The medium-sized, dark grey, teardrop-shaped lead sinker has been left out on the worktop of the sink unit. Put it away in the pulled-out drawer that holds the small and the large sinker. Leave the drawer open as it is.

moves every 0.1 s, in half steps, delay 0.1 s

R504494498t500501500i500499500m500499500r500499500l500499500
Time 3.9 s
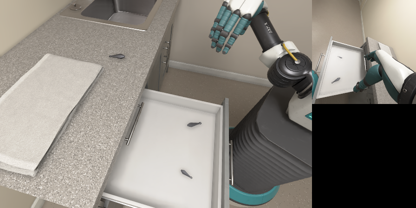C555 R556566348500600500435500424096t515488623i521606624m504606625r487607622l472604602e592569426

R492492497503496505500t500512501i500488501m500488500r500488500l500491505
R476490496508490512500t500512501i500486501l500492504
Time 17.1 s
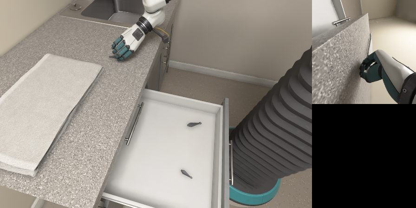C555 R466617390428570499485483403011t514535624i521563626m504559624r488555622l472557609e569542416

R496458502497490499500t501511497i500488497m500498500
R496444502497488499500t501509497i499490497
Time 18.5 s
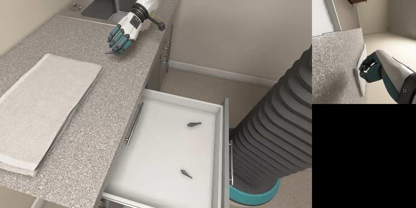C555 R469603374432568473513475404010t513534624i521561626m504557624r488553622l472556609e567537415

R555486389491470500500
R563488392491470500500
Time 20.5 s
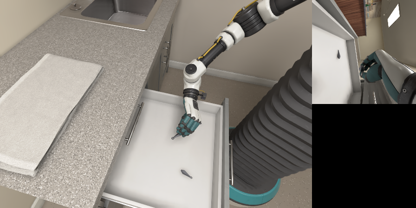C555 R535660321446565447543467416010t513534624i521561626m504557624r488553622l472556609e599585401

R554600483516502506500
R542596486517500503500
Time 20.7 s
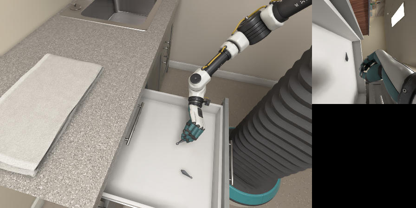C555 R542673318444567451543473414010t513534624i521561626m504557624r488553622l472556609e604590395

R528582493517500503500
R519570498516500501500
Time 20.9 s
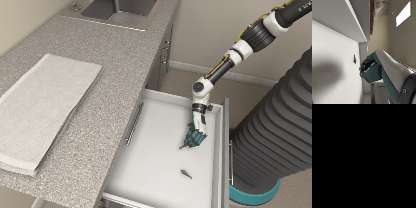C555 R545680318443568454543477413010t513534624i521561626m504557624r488553622l472556609e605592389

R512554501515498499500
R507536501510498497500t501516495
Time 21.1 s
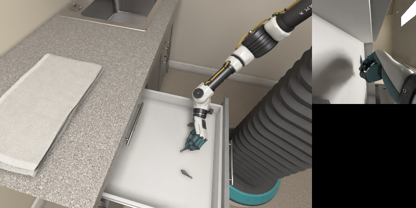C555 R546687318443570457543482412010t513534624i521561626m504557624r488553622l472556609e604594385

R505520502506498499500
hold
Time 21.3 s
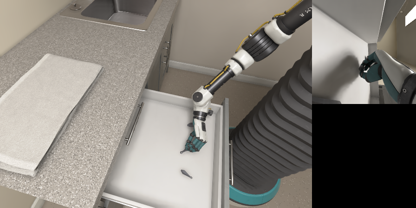C555 R547690318444572459544483412010t511535624i520561626m504558625r488553622l472556609e603594382

hold
hold
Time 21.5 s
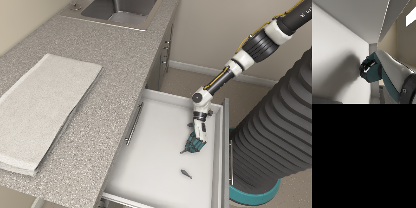C555 R547690318444571459545484412010t511535624i520561626m504558625r488553622l472556609e603594382

Rt502508498i500493498m500498499
R501502502t501500500i501500500m500499500
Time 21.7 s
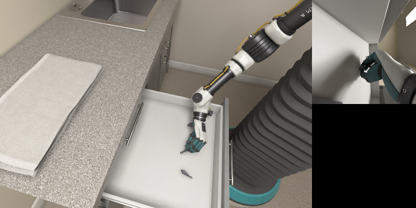C555 R547690318444571459544484412010t511535624i520561626m504558625r488553622l472556609e603594382

Rt500498500i500502500m500502500r500502500l500502500
R501500502t500496500i500504500m500505500r500505500l500505500
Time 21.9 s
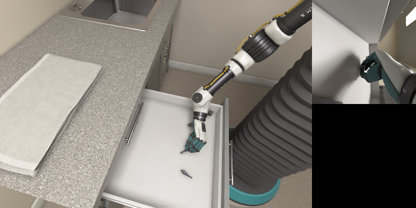C555 R547690318444572459544484412011t511534624i520562626m503558625r488553622l472556609e603594382

R503498501t501490500i500511499m500510500r500517500l499514500
R503494501t503487500i501514499m500513500r500514500l500513500
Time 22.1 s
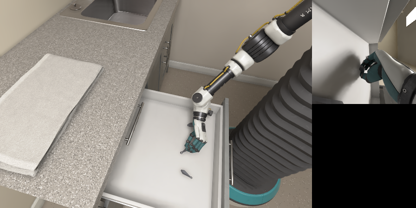C555 R547690318444572459544484412016t510531624i520563626m503561625r488557622l472559609e603594382

R500484500499500498500t504491500i501513498l500510500
R496472500497500499500t504495500i501503499m501505500r500506500l501507500
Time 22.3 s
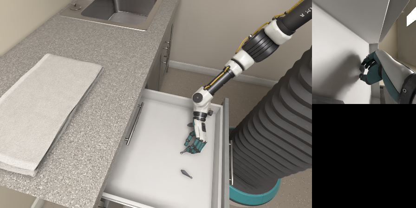C555 R547690318444572459544484412034t512523624i520574625m503570625r487568622l472569609e604594384

R495452498494498501500i500498500
R498434496489496501500t501500500i500496501l500503500
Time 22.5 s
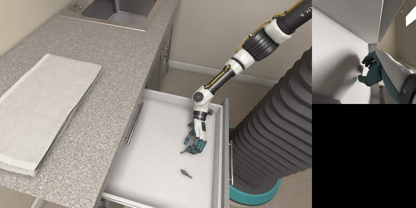C555 R546686318444571458545483412038t515520624i521575625m504573625r487572622l473574609e605593387

R502414490485496501500
R506402484480496501500
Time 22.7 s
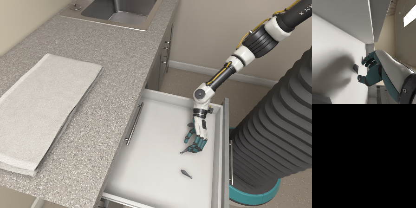C555 R546681318445570455546480413037t515520624i521573625m504573625r487573622l473574609e606592393

R506394479480496501500
R506394479482496500500
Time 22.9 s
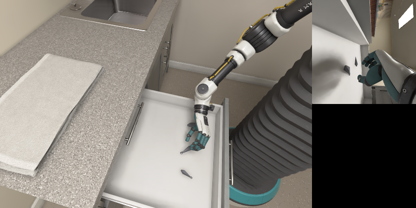C555 R547671316445567450547475415037t515521624i521573625m504573625r487573622l472575609e607589399

R504408480485496501500
R505424482487496500500
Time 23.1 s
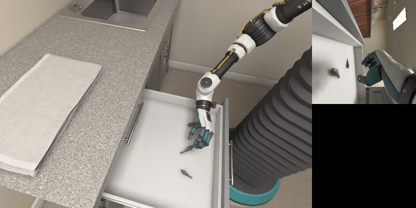C555 R547661314446564446548470417037t515521624i521573625m504573625r487573622l472575609e606586404

R503456488
hold
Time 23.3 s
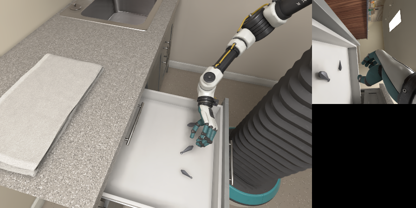C555 R548655313447562442549467419037t515521624i521573625m504573625r487573622l472575609e605585406

R501494497
hold
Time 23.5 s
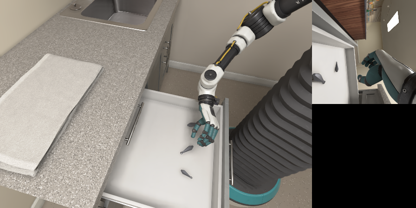C555 R548654313447562442549466419037t515521624i521573625m504573625r487573622l472575609e605584407

hold
hold
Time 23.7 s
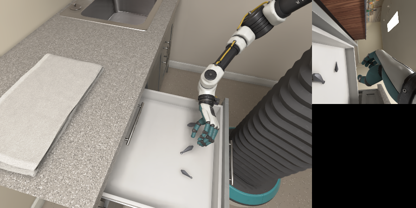C555 R548653313447562442549466420037t515521624i521573625m504573625r487573622l472575609e605584407

hold
R501498497
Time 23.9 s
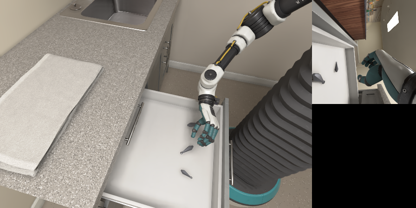C555 R548653313447562442549466420037t515521624i521573625m504573625r487573622l472575609e605584407

hold
hold
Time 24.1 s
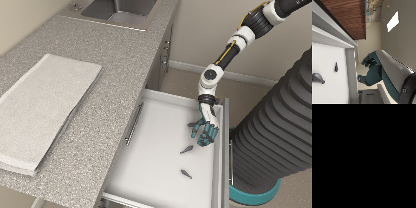C555 R548654313447562442549466420037t515521624i521573625m504573625r487573622l472575609e605584407

R501498497
hold
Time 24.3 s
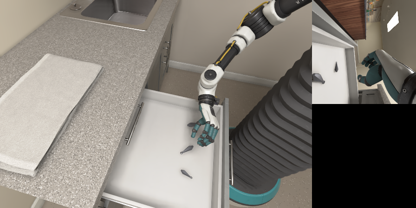C555 R548654313447562442549466420037t515521624i521573625m504573625r487573622l472575609e605584407

done
